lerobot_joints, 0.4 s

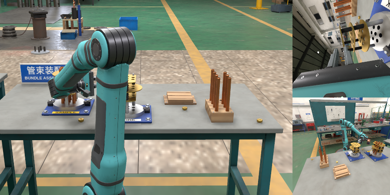R joints -14 -14 137 -88 93 32, 477 -126 191, 18 -98 0, 0 0 -100, 18. Base. Camera -1176 277 680, 89 -32 -32, -34 -94 0
{"j1.pos": -14.0, "j2.pos": -14.3, "j3.pos": 136.5, "j4.pos": -88.0, "j5.pos": 92.8, "j6.pos": 32.5, "grip.pos": 16, "forward.pos": 0.0, "left.pos": 0.0, "turn_left.pos": 0.0}

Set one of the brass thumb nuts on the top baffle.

{"j1.pos": -7.0, "j2.pos": -23.5, "j3.pos": 129.5, "j4.pos": -76.1, "j5.pos": 81.4, "j6.pos": 13.6, "grip.pos": 40, "forward.pos": 0.2, "left.pos": -0.1, "turn_left.pos": 0.0}
